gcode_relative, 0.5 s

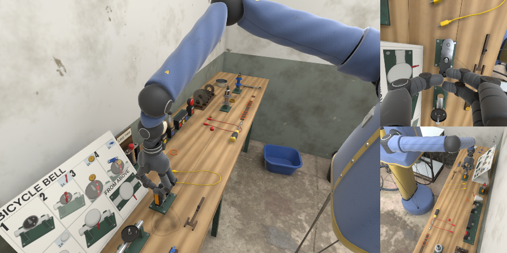R 692 174 113, 0 0 -100, -99 -12 0, 0, tips 0 -12 160, 15 13 161, -15 8 160. Base. Camera 333 610 736, 39 -75 -54, -88 -47 2

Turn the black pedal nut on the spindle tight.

G91 G1 X7.7 Y-2.7 Z0.0 A0.0 B0.1 C-49.2 S0.3
M100 (thumb) 0.0 2.6 -2.9
M100 (index) 0.0 -2.2 -3.6
M100 (middle) 0.0 -1.6 -2.1
